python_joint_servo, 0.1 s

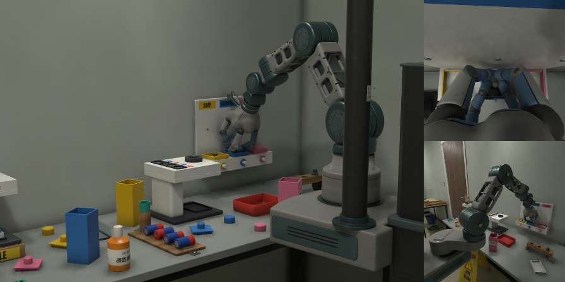R joints 57 -44 30 95 -3 21 128, 699 -250 155, 55 -8 -83, -64 -68 -36, 18, tips 0 -13 157, 14 0 157, 0 24 157, -21 0 157. Torso joints 567. Base. Camera -803 1274 528, 71 -68 -16, -69 -72 -1
arm.servo_j([1.001, -0.775, 0.523, 1.664, -0.050, 0.368, 2.228])
arm.gripper.move(0.018)
arm.move_thumb(0.000, -0.013, 0.157)
arm.move_index(0.014, 0.000, 0.157)
arm.move_middle(0.000, 0.024, 0.157)
arm.move_ring(-0.021, 0.000, 0.157)
torso.move(0.567)
base.move(0.000, 0.000, 0.000)

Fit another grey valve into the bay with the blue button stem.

arm.servo_j([1.000, -0.774, 0.518, 1.666, -0.053, 0.376, 2.230])
arm.gripper.move(0.036)
arm.move_thumb(0.000, -0.031, 0.158)
arm.move_index(0.031, 0.000, 0.158)
arm.move_middle(0.000, 0.026, 0.158)
arm.move_ring(-0.026, 0.000, 0.158)
